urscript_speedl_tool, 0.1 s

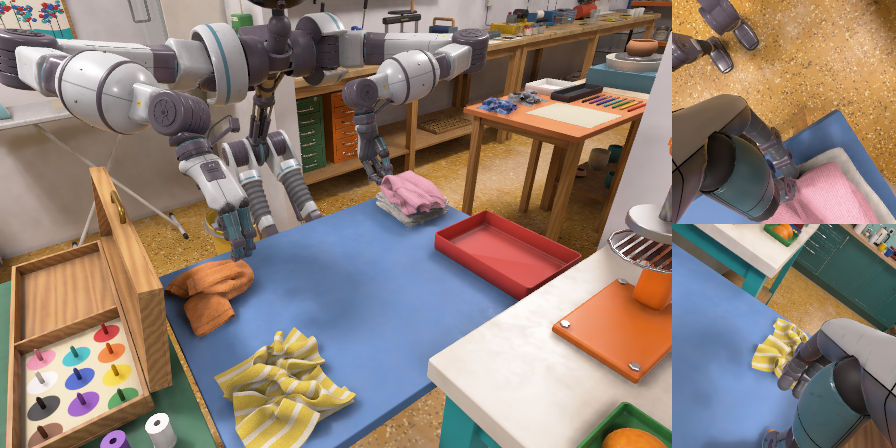R -213 428 665, -1 100 1, 56 1 -83, 50, tips 21 23 153, 29 93 155, 6 94 154. L 132 517 1122, 44 61 -66, 34 -80 -50, 0, tips 23 -54 151, 33 -70 154, 6 -67 153. Base. Camera 585, -2 51 86, 100 5 0

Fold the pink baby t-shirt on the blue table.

speedl(in_tool([0.000, 0.000, 0.000, 0.00, 0.00, 0.00]), a=5) # right
rq_move(148) # right
set_thumb([0.000, 0.000, 0.000]) # right
set_index([0.000, 0.000, 0.000]) # right
set_middle([0.000, 0.000, 0.000]) # right
speedl(in_tool([0.000, 0.000, 0.000, 0.00, 0.00, 0.00]), a=5) # left
rq_move(255) # left
set_thumb([-0.016, 0.140, 0.060]) # left
set_index([0.003, -0.085, 0.040]) # left
set_middle([-0.001, -0.050, 0.025]) # left
set_base([0.000, 0.000, 0.00])
